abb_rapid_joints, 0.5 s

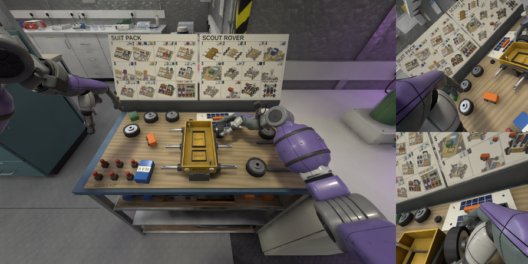R joints 60 25 -21 79 68 -63 37, 606 -98 903, -13 82 -55, 97 -2 -26, 64, tips 14 8 124, 24 87 125, 6 87 125, -10 43 56. L joints 73 59 -24 122 63 -94 27, 484 261 1067, 1 6 -100, -97 24 1, 96, tips 15 9 124, 24 -101 125, 6 -103 125, -10 -40 66. Torso joints 436. Base. Head 0 45. Camera 166 0 1322, 71 0 -70, 0 -100 0
T_ROB_R: MoveAbsJ [59.6,25.4,-20.8,78.8,68.2,-63.3,37.2], vmax, fine, tool0;
T_ROB_R: g_MoveTo 64.4;
T_ROB_R: Set_thumb [14.1,7.6,124.1];
T_ROB_R: Set_index [23.7,86.7,125.3];
T_ROB_R: Set_middle [5.9,87.3,125.3];
T_ROB_R: Set_ring [-9.9,43.5,55.9];
T_ROB_L: MoveAbsJ [73.1,58.9,-24.1,122.2,62.8,-94.1,26.9], vmax, fine, tool0;
T_ROB_L: g_MoveTo 95.6;
T_ROB_L: Set_thumb [15.2,8.8,123.9];
T_ROB_L: Set_index [23.9,-100.6,125.4];
T_ROB_L: Set_middle [5.9,-102.9,125.3];
T_ROB_L: Set_ring [-10.3,-40.3,66.1];
Set_torso [436.2];
Set_base [0.0,0.0,0.0];
Set_head [0.0,44.8];

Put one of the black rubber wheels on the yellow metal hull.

T_ROB_R: MoveAbsJ [60.5,26.8,-19.8,78.6,69.8,-64.9,36.7], vmax, fine, tool0;
T_ROB_R: g_MoveTo 77.3;
T_ROB_R: Set_thumb [14.8,0.6,124.1];
T_ROB_R: Set_index [23.8,92.9,125.3];
T_ROB_R: Set_middle [5.9,94.1,125.3];
T_ROB_R: Set_ring [-9.9,42.0,58.9];
T_ROB_L: MoveAbsJ [77.0,48.8,-41.9,111.9,34.4,-95.2,23.8], vmax, fine, tool0;
T_ROB_L: g_MoveTo 91.9;
T_ROB_L: Set_thumb [15.2,6.6,124.3];
T_ROB_L: Set_index [23.9,-100.4,125.3];
T_ROB_L: Set_middle [5.9,-100.1,125.3];
T_ROB_L: Set_ring [-10.4,-40.3,66.0];
Set_base [0.0,0.1,0.0];
